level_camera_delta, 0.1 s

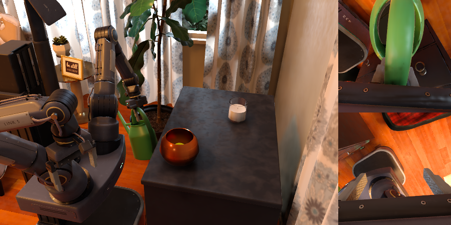R -268 608 636, 0 100 0, -63 0 -78, 110. L -172 961 1449, 21 93 -31, 83 0 56, 26. Camera 1494, -1 54 84, 100 1 0

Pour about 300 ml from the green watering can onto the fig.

R500500500500500500500 L500493489493511496474
